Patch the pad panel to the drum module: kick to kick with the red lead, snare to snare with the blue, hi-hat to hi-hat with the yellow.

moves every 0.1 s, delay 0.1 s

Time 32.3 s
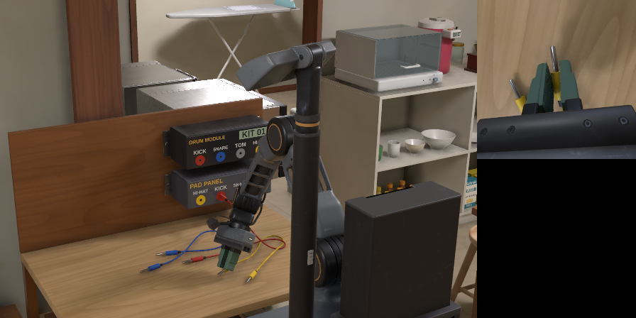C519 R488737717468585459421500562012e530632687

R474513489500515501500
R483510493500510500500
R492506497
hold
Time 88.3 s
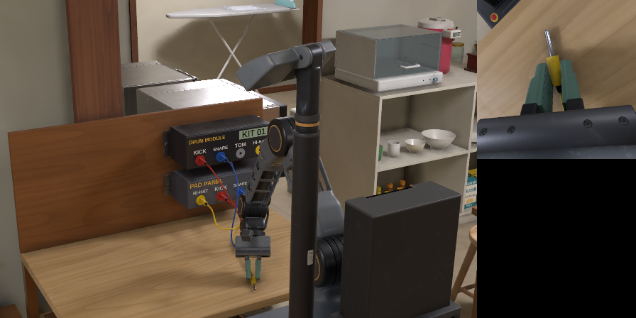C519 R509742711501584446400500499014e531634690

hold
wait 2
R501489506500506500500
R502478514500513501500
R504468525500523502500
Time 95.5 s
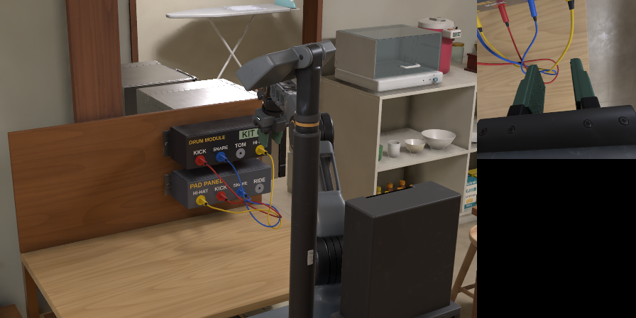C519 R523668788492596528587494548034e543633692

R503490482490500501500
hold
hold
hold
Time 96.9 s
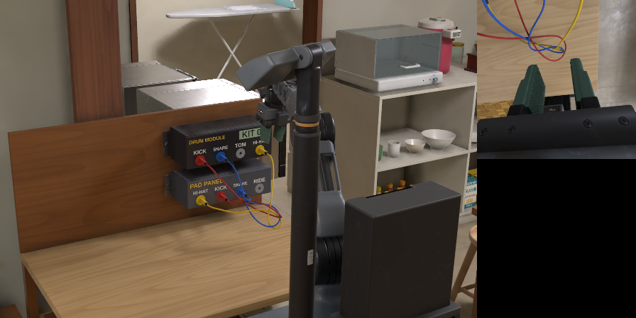C519 R524665781490598517588501548034e543632692

hold
hold
hold
hold
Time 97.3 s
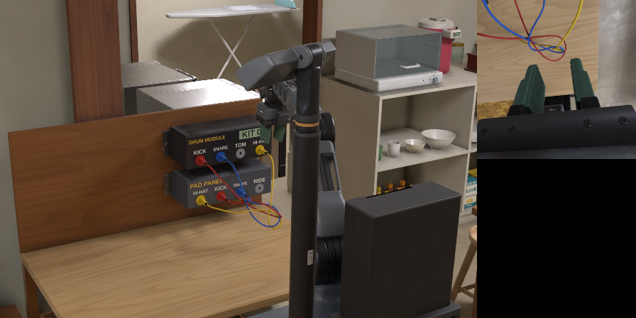C519 R524665781490598517588501548034e543632692

done
